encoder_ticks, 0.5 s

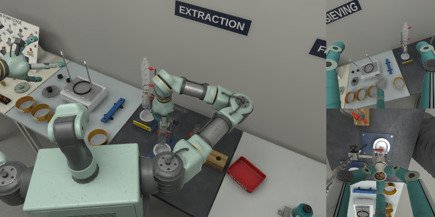R joints 85 53 -72 129 -130 126 91, 387 -231 294, 3 1 -100, -50 87 -1, 21, tips 0 -19 146, 15 8 147, -16 9 147. L joints 92 56 -34 132 -124 101 -67, 442 181 596, 73 -52 -45, -49 -85 18, 142, tips 0 82 147, 71 -41 147, -71 -41 147. Torso joints 438. Base. Camera -303 -166 1177, 65 -6 -76, -8 -100 1
3012,2651,1223,3520,564,3484,3089,21,0,-19,146,15,8,147,-16,9,147,3096,2687,1657,3553,632,3202,1285,142,0,82,147,71,-41,147,-71,-41,147,438,0,0,2048

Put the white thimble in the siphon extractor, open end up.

3003,2653,1221,3522,559,3477,3092,6,0,-18,146,13,7,146,-14,8,146,3096,2687,1657,3553,632,3202,1285,142,0,82,147,71,-41,147,-71,-41,147,438,0,0,2048
